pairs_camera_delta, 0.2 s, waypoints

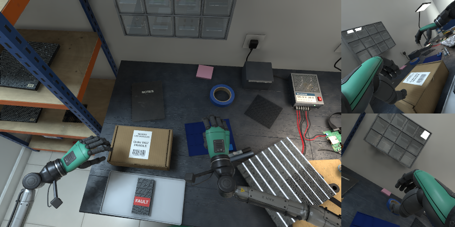R 124 51 746, -9 -31 95, -2 -95 -31, 40, tips 15 19 124, 21 74 125, 4 74 125, -13 74 122, -27 77 109. L -233 144 748, 62 2 79, -53 75 40, 40, tips 15 -19 124, 21 -74 125, 4 -74 125, -12 -74 122, -28 -76 109. Base. Camera 862, -5 -45 -89

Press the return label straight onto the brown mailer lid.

R: position x=+0 y=+0 z=+0 rotation rx=+0.3 ry=+0.7 rz=+0.4 grip=+1 thumb thumb_x=+0 thumb_y=+0 thumb_z=+0 index index_x=+0 index_y=+0 index_z=+0 middle middle_x=+0 middle_y=+0 middle_z=+0 ring ring_x=+0 ring_y=+0 ring_z=+0 little little_x=+0 little_y=+0 little_z=+0 | L: position x=-59 y=+0 z=-14 rotation rx=+0.9 ry=-0.3 rz=-4.6 grip=+1 thumb thumb_x=+0 thumb_y=+0 thumb_z=+0 index index_x=+1 index_y=+0 index_z=+0 middle middle_x=+0 middle_y=-1 middle_z=+0 ring ring_x=+0 ring_y=-1 ring_z=+0 little little_x=+0 little_y=+0 little_z=+0 | base forward=+0 left=+0 turn_left=+0.0
